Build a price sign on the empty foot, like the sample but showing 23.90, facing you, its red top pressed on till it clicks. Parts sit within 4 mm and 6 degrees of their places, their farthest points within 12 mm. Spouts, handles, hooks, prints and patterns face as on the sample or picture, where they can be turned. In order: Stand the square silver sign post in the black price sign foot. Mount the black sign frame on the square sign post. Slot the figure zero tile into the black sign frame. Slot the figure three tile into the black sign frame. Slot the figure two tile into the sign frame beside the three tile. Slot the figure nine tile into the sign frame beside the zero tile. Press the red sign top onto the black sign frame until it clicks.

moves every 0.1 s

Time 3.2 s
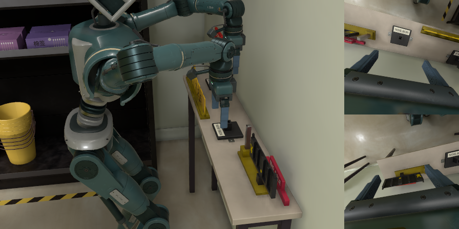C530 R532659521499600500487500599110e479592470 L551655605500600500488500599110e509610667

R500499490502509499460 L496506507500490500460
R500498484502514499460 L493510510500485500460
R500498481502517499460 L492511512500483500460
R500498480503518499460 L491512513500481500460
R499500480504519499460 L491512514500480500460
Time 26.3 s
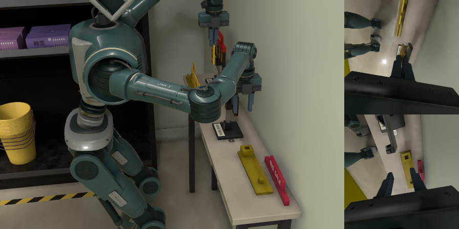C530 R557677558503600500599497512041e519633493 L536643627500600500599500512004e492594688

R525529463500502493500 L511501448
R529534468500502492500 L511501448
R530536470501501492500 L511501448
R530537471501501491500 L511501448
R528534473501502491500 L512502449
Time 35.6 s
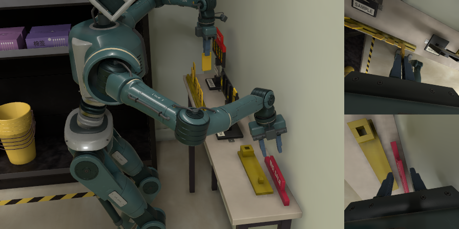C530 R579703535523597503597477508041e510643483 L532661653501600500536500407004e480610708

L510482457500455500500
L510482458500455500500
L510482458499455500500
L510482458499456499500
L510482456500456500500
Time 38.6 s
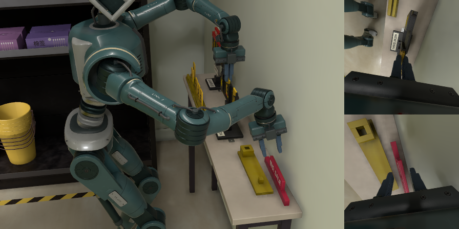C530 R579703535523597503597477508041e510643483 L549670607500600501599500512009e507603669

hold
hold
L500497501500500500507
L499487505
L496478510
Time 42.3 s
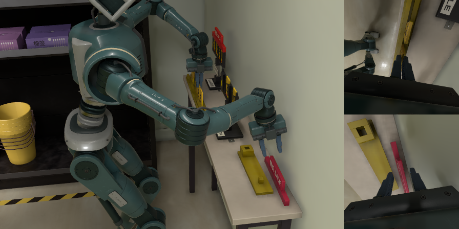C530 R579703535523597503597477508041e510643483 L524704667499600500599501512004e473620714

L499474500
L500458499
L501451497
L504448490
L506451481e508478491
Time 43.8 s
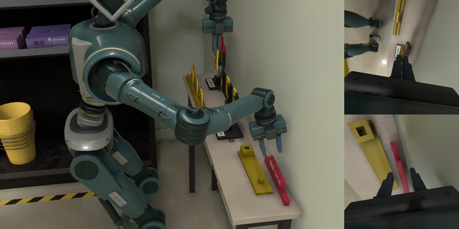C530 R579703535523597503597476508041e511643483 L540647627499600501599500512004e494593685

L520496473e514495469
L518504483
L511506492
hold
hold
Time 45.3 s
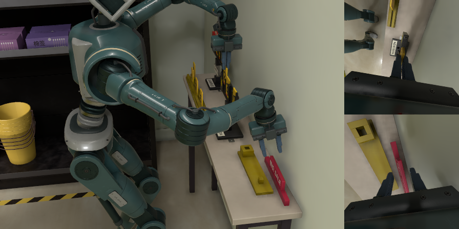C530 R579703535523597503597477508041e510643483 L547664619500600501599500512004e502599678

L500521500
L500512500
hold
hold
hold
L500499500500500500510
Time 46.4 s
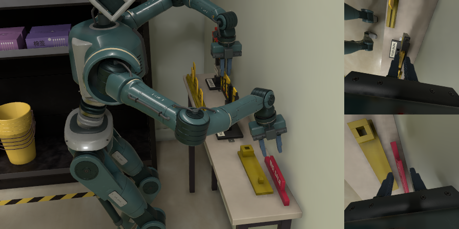C530 R579703535523597503597477508041e510643483 L547669619500600501599500512013e502602679

L490478515
L476481526
L469491536
L468500543499501500500
L474509547
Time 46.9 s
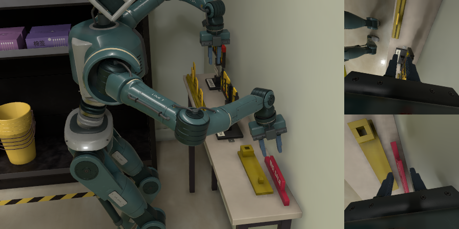C530 R579703535523597503597476508041e510643483 L536662634501600500599499512020e490599694

L483514550
L490518552e470514532
L494519552
L495520553
L495520553
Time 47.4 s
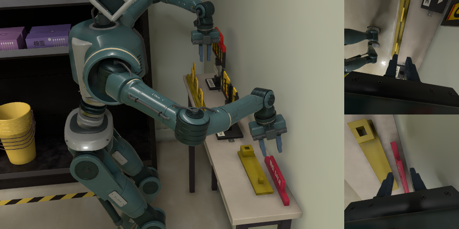C530 R579703535523597503597476508041e510643483 L530669658501600499599499511020e473607711

L495519553
L495519552501500500500
L495519552
L495519552e474512511
L495519552
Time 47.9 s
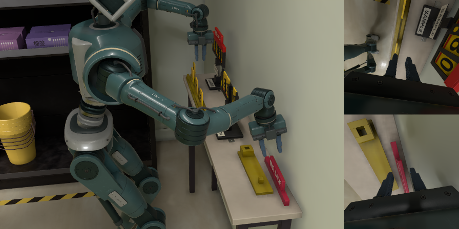C530 R579703535523597503597477508041e510643483 L526681688500600499599500511020e458617720

L496518552
L495519552
L495519552
L495519552
L495518551
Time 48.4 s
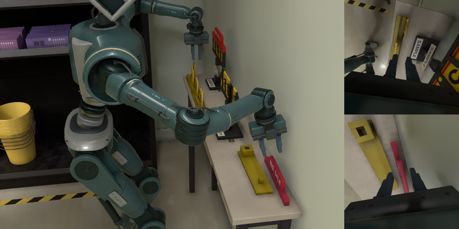C530 R579703535523597503597476508041e510643483 L523690715500600499599500511020e449623723

L496516544
L497512533
L499507521
hold
L500500501
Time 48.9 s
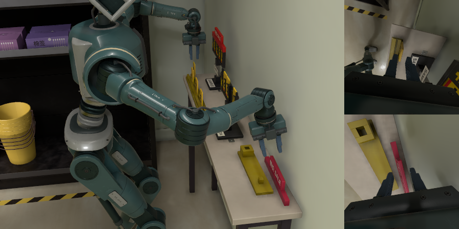C530 R579703535523597503597476508041e510643483 L521696730500600500599500511020e448625723

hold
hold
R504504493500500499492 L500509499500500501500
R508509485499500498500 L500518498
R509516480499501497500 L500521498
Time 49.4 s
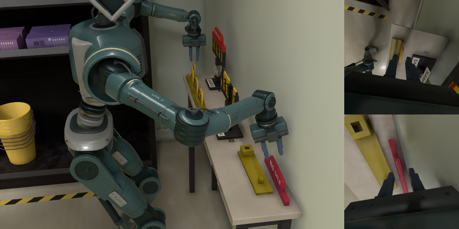C530 R581704532525597502597475508033e510644483 L521700730500600500599500511020e449626723

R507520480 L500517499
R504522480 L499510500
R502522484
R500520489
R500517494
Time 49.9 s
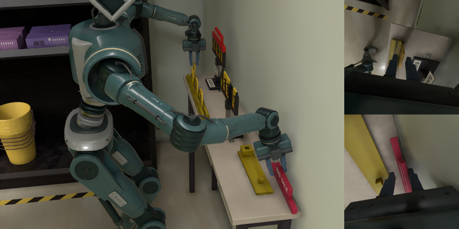C530 R583715523526596502596474507033e507647481 L521704730500600500599500511020e450626723

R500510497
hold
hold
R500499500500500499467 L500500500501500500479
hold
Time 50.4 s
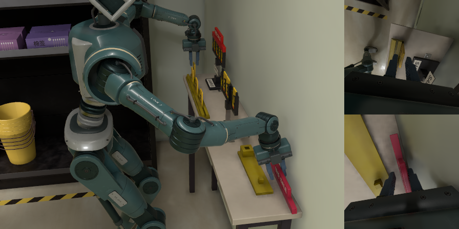C530 R583718523527596502596473507027e507648481 L521704730500600500599500511016e450626723

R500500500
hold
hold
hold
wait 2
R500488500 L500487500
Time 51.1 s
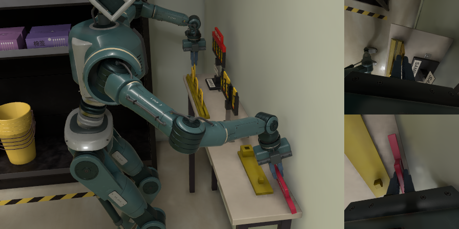C530 R583718522527596502596473507011e507648481 L521704730500600501599500511004e450626723

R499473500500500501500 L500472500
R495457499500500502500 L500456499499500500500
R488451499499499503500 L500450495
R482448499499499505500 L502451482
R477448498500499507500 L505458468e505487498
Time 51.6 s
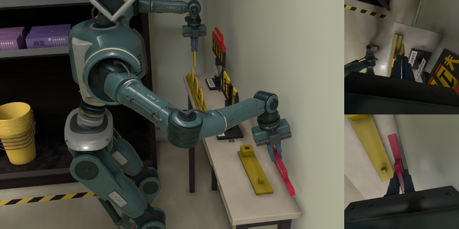C530 R579697522523597501597477508011e505640477 L522683727500600500599500511004e446624723

R474450497500499508500 L507470455
R474451497499499508500e496479494 L508479449
R473450498499498509500 L508485445
R473449498500498509500 L509485445
R474451498500499508500 L509485445
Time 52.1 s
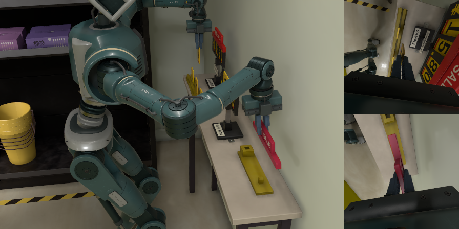C530 R565671520509600501599491511011e503631473 L526671701499600501599500511004e454617721

R476453498499499507500 L509485445
R480462498499499506500 L509485444500500500500
R486474499500499505500e500487500 L509486445e529480484
R493486499e499490500 L509486445e530479481
L509485445e531480478
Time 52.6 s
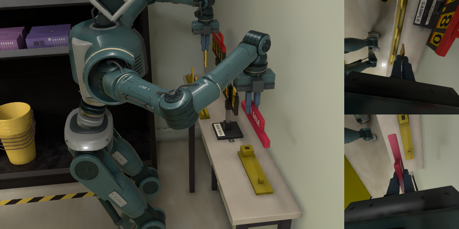C530 R556654519500600500599500513011e502624473 L531663672499600501599501511004e469608714

L509484445e532482475
L509484445e531482472
L508485445e530483469
L508485445500500499500e529484467
L509485445e527485465
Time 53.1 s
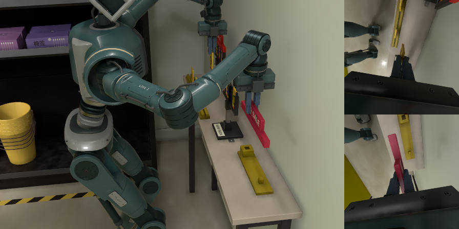C530 R556654519500600500599500513011e502624473 L536655643500600501599500512004e486599698

L509486445e526486461
L508485445e524487458
L508485445e521488456
L508485445
L509486446
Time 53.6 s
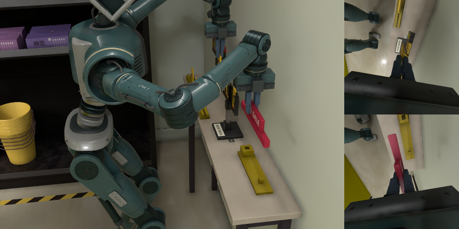C530 R556654519500600500599500513011e502624473 L541648614500600501599500512004e499592676

L512490449
L515496454
L517503467
L517507480499499499500
L511506492
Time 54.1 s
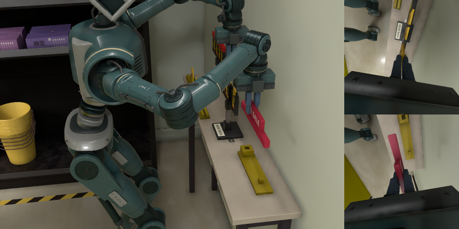C530 R556654519500600500599500513011e502624473 L549647593500600501599500512004e506593655

hold
hold
hold
L501507501500501500500
L501515501501501501500
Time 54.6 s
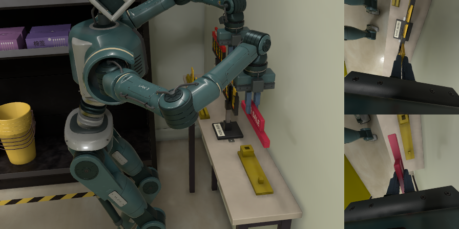C530 R556654519500600500599500513011e502624473 L550648593501600501599499512004e506594654

L500517500
L500514500
L500517500
L500523501
L500528500
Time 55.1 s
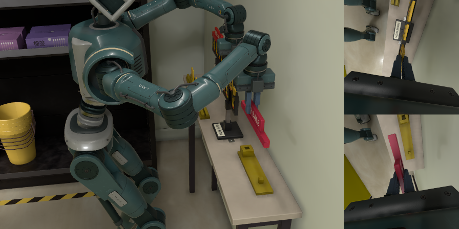C530 R556654519500600500599500513011e502624473 L550658593500600501599500512004e508598655

L500529500
L500526500
L500521500
L500512500
hold
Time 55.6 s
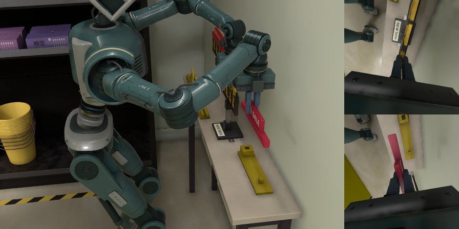C530 R556654519500600500599500513011e502624473 L550669593500600501599500512004e510603655

hold
hold
hold
hold
hold
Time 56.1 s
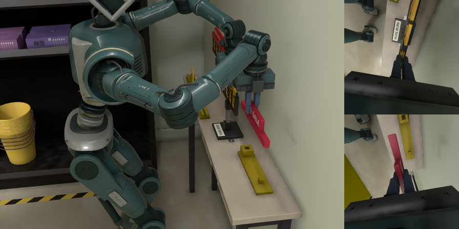C530 R556654519500600500599500513011e502624473 L550669593500600501599500512004e510603655

hold
hold
L500501501500500500510
L500501501500500500509
hold
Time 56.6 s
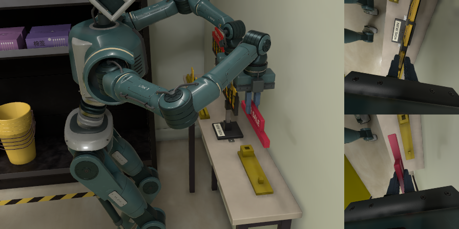C530 R556654519500600500599500513011e502624473 L550670593500600501599500512013e510603656

hold
R500500501 L499499500500500500517
R499500511e503495503 L499491503
R497500525e508490508 L498480508499500500540
R496499540 L492476519496499499540
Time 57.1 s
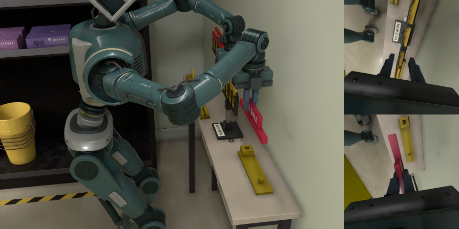C530 R555654526500600500599500513011e503622475 L550664595500600500599500512040e509602657

R495499551 L485478531493498498540
R494499558e525490527 L479484539490497498540
R494499558e524485530 L476489542488496498536
R494499558e523487532 L475492542488496498500
R494500557 L474493543488496498500
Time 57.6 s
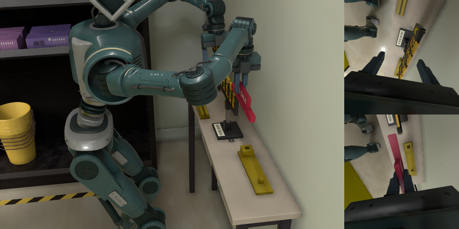C530 R552654552500600499599500513011e515616489 L539658614505598483598498518081e496599687

R494500557 L475493542488496498500
R494499557 L475492543488496498500
R494499558 L475492543488496498500
R494500557 L475492543488496498500
R494501556 L475492541488496498500
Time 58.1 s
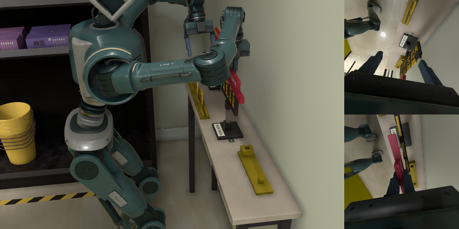C530 R547654585500600499599500513011e526614512 L524653638513591461597498526090e470609714

R495503554 L476492540488497498500
R496507544 L480494533490497499500
R497510530 L486496525493498500500
R498508515 L493498512497499500500
L498499504
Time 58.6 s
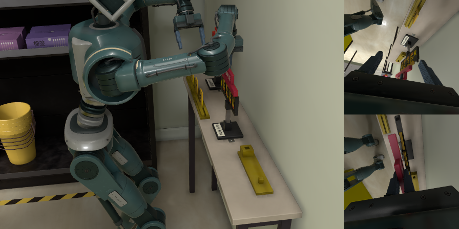C530 R545657602500600500599500513011e528614530 L516651650516585449595499530090e448620722

hold
hold
R503500506
R505500513
R505501516
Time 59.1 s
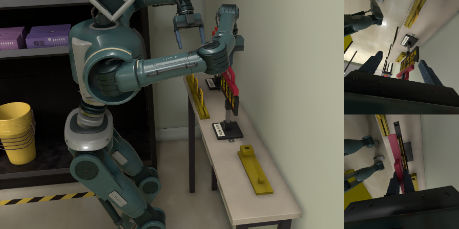C530 R546657606500600500599500513011e528614533 L516651651516585450595500530090e448620722

R505500516
R505500515
R505500513500500501500
R503503508
R501506503500500500500
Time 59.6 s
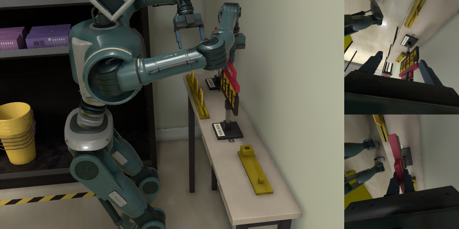C530 R548658612499600500599501513011e528615541 L516651651516585450595500530090e448620722

R500509500
R500510499
R500511500
R500511500
R500507500
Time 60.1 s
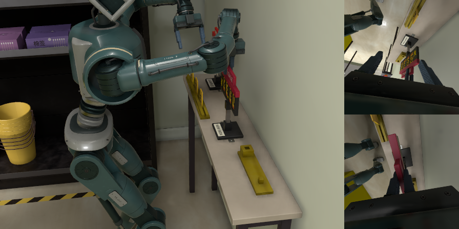C530 R548663612500600499599500513011e528617540 L516651651516585450595499530090e448620722

hold
R500503500
hold
hold
R500501500
